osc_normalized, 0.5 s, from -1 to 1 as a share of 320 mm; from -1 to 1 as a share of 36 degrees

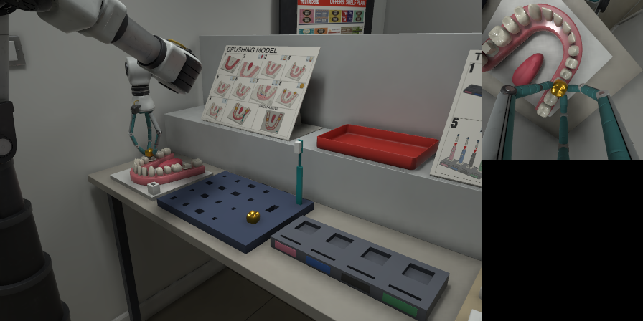R 577 12 56, 0 0 -100, 21 98 0, 24, tips 0 -28 200, 11 9 202, -10 9 202. Base. Camera -445 -721 466, 88 32 -36, 33 -94 -3

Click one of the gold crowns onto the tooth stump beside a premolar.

[0.003, -0.001, -0.037, 0.000, 0.000, 0.000, 0.90, 0.000, 0.000, 0.000, 0.000, 0.000, 0.000, 0.000, 0.000, 0.000, 0.000, 0.000, 0.000]
